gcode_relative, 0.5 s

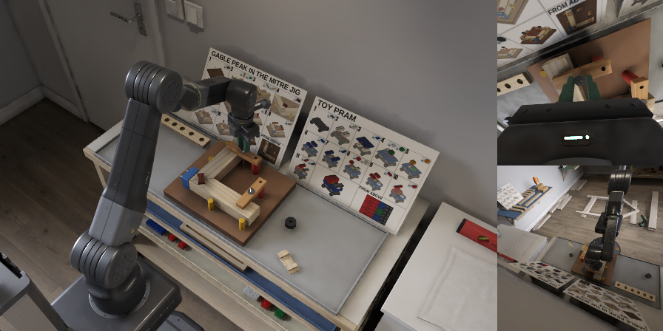R 650 16 136, 1 0 -100, -27 -96 0, 23. Base. Camera -173 -611 1226, 53 39 -75, 59 -80 0

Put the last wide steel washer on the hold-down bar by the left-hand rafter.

G91 G1 X0.3 Y0.1 Z-11.2 A-0.3 B0.3 C0.0 S33.7
